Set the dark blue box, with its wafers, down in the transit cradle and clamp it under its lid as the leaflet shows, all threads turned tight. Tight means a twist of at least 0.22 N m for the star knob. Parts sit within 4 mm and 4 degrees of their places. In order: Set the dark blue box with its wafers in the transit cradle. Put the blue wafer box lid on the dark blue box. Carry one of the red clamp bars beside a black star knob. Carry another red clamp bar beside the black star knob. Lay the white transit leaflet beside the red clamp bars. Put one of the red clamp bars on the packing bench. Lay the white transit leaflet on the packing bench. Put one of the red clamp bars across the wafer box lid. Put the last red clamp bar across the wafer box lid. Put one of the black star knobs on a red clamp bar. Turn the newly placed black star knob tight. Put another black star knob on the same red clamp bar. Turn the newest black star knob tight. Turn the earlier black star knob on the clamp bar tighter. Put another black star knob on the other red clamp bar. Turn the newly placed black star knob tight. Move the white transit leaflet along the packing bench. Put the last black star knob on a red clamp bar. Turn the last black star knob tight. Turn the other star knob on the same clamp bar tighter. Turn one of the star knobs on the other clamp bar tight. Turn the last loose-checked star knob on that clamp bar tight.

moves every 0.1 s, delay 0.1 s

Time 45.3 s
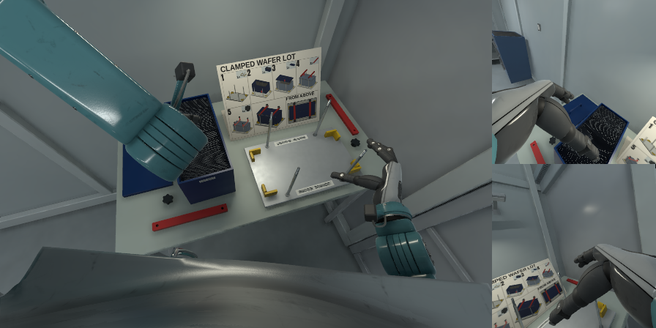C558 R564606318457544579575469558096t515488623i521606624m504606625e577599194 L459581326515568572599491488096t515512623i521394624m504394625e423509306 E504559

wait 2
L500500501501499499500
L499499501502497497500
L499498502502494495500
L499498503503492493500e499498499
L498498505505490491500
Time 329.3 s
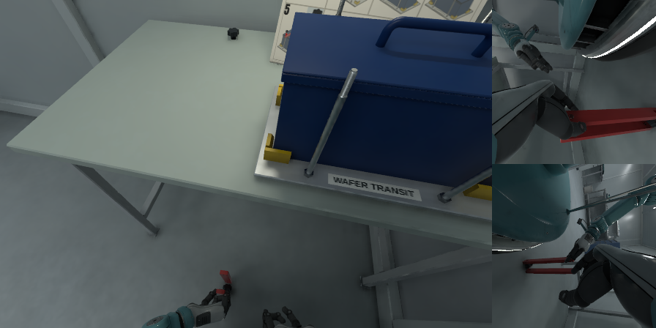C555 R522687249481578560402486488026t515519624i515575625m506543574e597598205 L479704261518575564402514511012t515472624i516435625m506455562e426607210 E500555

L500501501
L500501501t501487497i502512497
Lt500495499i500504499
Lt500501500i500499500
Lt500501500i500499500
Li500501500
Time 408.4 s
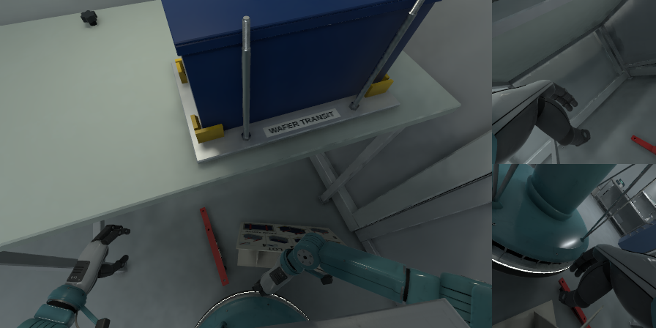C562 R516687247492600504412495453044t515517624i521577625m504576626e593600235 L419647266515589543505542410052t515487624i521419626m504420625e408576164 E492562

R488496500494546512500e509495466
R498495504494548511500e510493465
R508494508494548510500e510490466
R518494510495548509500
R527494511496547508500
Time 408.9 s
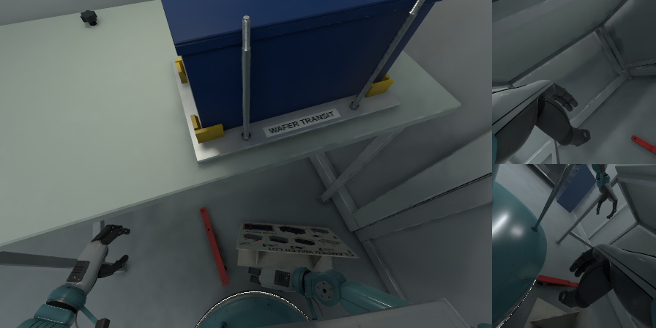C562 R515685249478597506407477528044t515517624i521577625m504576626e597597220 L419647266515589543505542410052t515487624i521419626m504420625e408576164 E492562

R535494510497545507500e509486473
R542494508499542506500e509485474
R546492504500539505500e507485475
R548491502502536504500e506485477
R548490499503532503500e505486480
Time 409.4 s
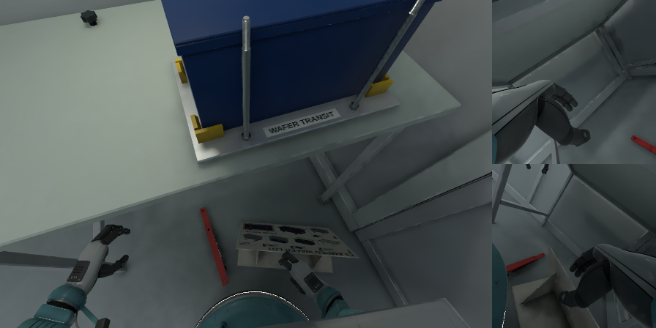C562 R535681253476595520456471585044t515517624i521577625m504576626e601589206 L419647266515589543505542410052t515487624i521419626m504420625e408576164 E492562

R545490497504528502500e505487482
R540490495504524501500e504488485
R535490495504520500500e503490488
R529491495504515500500
R521494496503511500500
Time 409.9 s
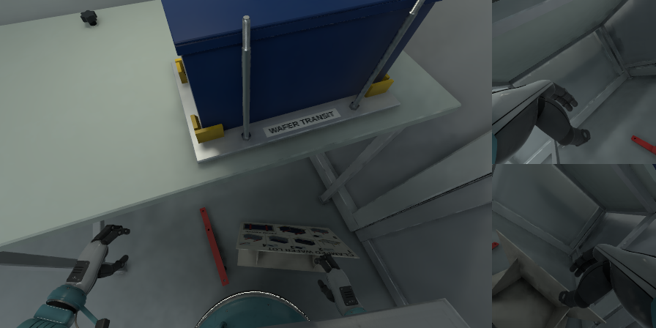C562 R557675252485593534497465594044t515517624i521577625m504576626e605582197 L419647266515589543505542410052t515487624i521419626m504420625e408576164 E492562

R512496497501507499500
R505498499
hold
hold
hold
B500497500
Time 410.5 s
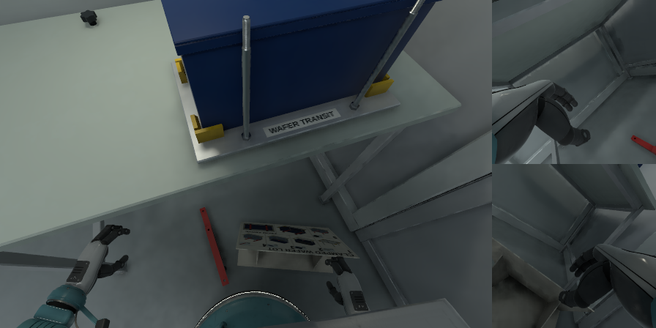C562 R562674251489592537505463593044t515517624i521577625m504576626e605580195 L419647266515589543505542410052t515487624i521419626m504420625e408576164 E492562

B503487500
B507472499
B510461499
B510460499
B507470499
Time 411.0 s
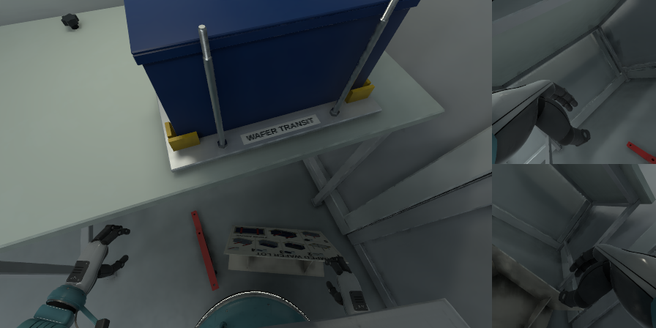C562 R561674251489592537505463593044t515517624i521577625m504576626e605580194 L419647266515589543505542410052t515487624i521419626m504420625e407576164 E492562

B503486499
R499499500501500500500
hold
hold
hold
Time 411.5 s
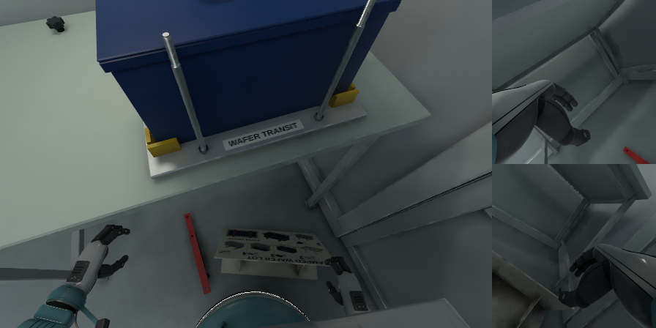C562 R561674251488592538505463593044t515517624i521577625m504576626e605580195 L419647266515589543505542410052t515487624i521419626m504420625e408576164 E492562

hold
hold
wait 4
Le504502499
hold
hold
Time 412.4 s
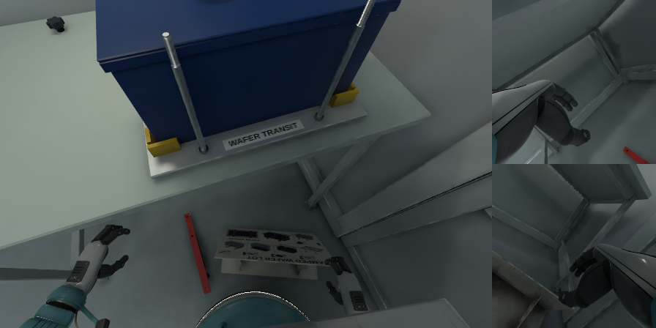C562 R561674251488592538505463593044t515517624i521577625m504576626e605580195 L419647266515589543505542410052t515487624i521419626m504420625e408576163 E492562

Le504502499
hold
hold
Le504502499
Le507503498
